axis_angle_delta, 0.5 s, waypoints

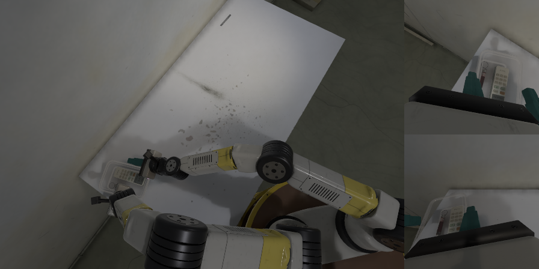R 497 658 72, 38 76 -53, 90 -43 3, 0. L 355 736 70, 20 39 -90, 90 -43 2, 0. Camera 213 405 1071, 33 -7 -94, -19 -98 0

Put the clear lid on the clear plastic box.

right position: 0.2 0.0 0.9; rotation: 0.37 0.66 0.66 1.5
left position: -0.4 0.0 1.1; rotation: 0.46 0.62 0.63 1.2; gripper: 0.0
